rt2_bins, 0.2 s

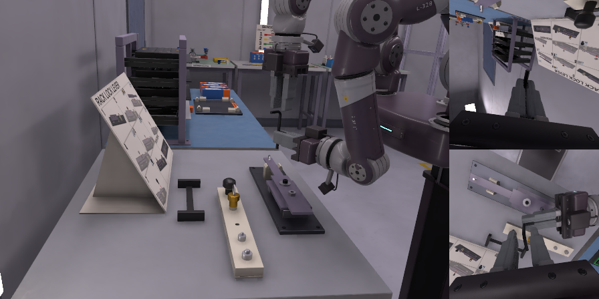R 367 -16 250, -1 0 -100, -56 83 0, 24. L 364 -9 172, 56 -83 0, 83 56 0, 6. Base. Camera 603 834 419, -12 -94 -31, -99 11 5

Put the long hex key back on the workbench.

0 128 128 137 129 127 168 191 133 132 127 132 134 135 255 128 128 128
